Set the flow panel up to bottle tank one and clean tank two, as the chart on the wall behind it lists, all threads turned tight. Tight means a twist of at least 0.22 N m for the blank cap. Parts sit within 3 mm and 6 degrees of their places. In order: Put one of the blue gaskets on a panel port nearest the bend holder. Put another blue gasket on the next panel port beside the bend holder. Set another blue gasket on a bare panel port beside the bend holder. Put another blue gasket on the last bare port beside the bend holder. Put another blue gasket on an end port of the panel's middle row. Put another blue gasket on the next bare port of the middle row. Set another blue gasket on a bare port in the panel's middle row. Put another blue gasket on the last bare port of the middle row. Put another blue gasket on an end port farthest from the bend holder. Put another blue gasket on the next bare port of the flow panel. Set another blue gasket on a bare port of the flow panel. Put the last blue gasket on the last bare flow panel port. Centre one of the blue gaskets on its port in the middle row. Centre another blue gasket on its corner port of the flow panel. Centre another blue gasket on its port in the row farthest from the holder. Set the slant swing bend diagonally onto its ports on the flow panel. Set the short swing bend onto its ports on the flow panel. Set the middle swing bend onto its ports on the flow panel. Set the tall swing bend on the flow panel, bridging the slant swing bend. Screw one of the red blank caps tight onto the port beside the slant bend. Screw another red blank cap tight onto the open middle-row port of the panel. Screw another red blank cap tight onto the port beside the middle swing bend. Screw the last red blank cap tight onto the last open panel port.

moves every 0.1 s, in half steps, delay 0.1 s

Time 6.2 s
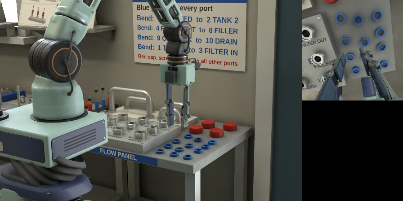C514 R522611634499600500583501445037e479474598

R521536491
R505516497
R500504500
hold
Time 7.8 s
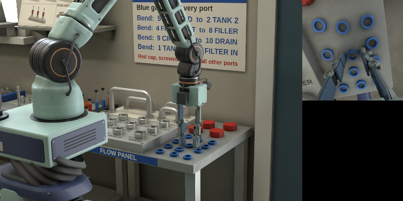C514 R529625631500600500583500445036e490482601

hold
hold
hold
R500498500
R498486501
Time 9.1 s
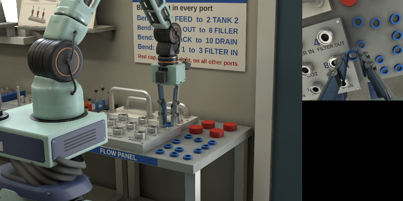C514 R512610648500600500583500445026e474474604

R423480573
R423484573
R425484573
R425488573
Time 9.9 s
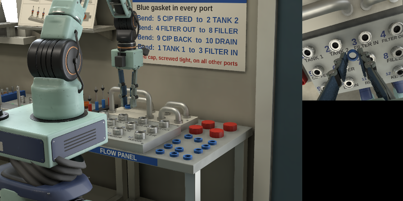C514 R475603682500600499583499445026e456477619

R422506575
R428516568
R437524560
R461530539
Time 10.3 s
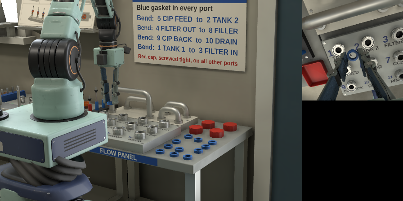C514 R459605698500600499583499445026e450484630

R481528518
R495516503
R500504500
hold
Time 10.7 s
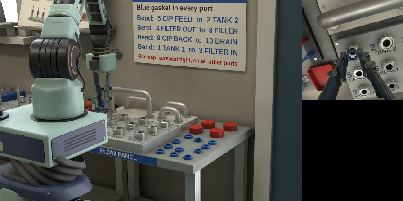C514 R455610702500600500583500445026e449487632

hold
R502506501
R502512501
R502510501
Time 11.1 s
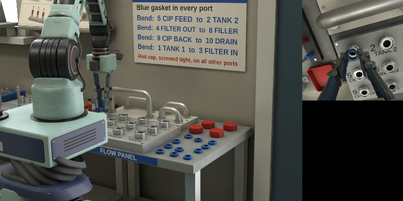C514 R455611702500600500583500445026e449487633

R502506501
R500508500
R500510500
hold
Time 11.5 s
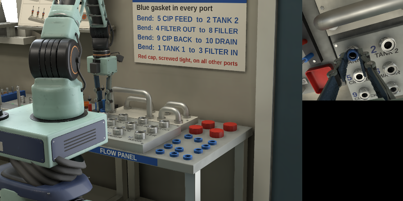C514 R455612702500600500583500445026e449488633

hold
hold
R500500500500502500510
R500500500500502500509
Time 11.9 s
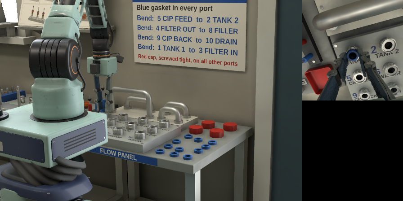C514 R455613702500600500583500444029e449488634

R500500500500500500500
hold
R501494498
R503482497
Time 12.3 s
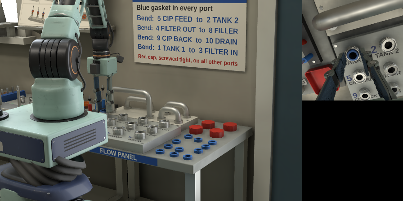C514 R456612702500600500583500444036e449488633

R517474482
R540472457500500500503
R560478439
R568486429
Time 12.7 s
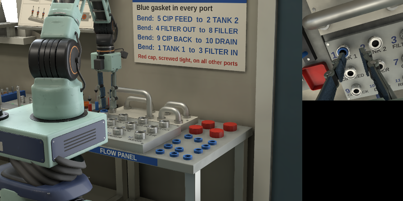C514 R461607696500600500583500444037e451483629

R574492422
R574494424
R574498424
R572502424
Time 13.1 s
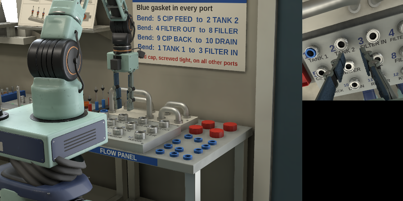C514 R478606679500600501583501444039e458476618

R574504422
R574504422
R574504422
R572506424
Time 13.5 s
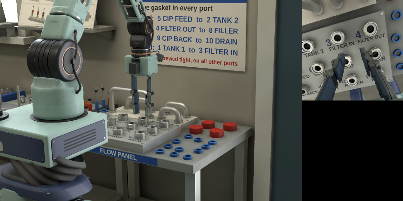C514 R494607662500600501583500444039e464473610

R574510424
R574510424
R572512424
R573514426
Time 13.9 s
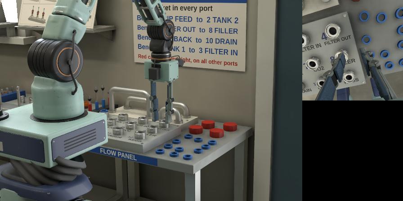C514 R512609643500600500583500444039e473472601

R573516426
R571518426
R569524427
R565528432
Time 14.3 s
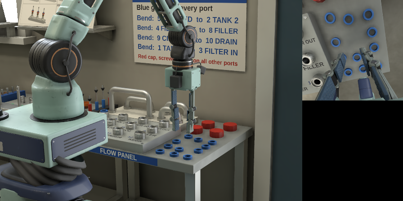C514 R526613628500600500583500444039e480474597

R551530447
R529530470
R511522489
hold
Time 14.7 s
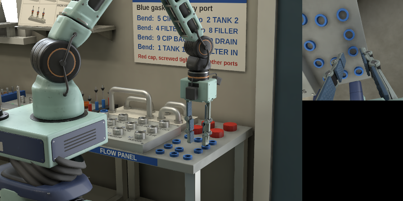C514 R535619618500600500583500444039e489478593

hold
hold
hold
R500512500
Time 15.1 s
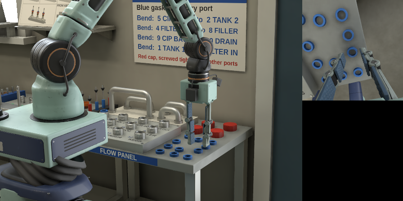C514 R536619618500600500583500444039e490479594

R500522500
R499524502
R499520502
R500512500
